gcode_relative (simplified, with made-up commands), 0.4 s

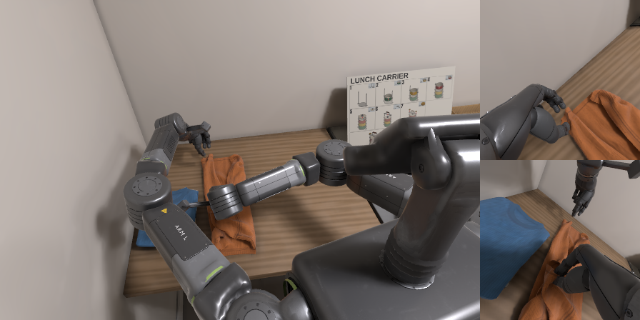R 446 197 54, 4 5 -100, 98 -18 3, 0, tips 14 39 125, 22 48 125, 7 48 126, -10 43 56, -22 42 51. L 712 172 88, -6 -18 -98, -88 47 -4, 28, tips 15 -26 124, 24 -68 125, 6 -68 125, -9 -40 66, -21 -39 60. Base. Camera -64 265 764, 69 -20 -69, -32 -95 -4

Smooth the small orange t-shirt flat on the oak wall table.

T1 G91 G1 X-1.4 Y-6.2 Z5.2 A1.4 B-0.2 C1.2 S0.0
T2 G91 G1 X0.0 Y0.0 Z0.0 A0.0 B0.0 C0.0 S27.3
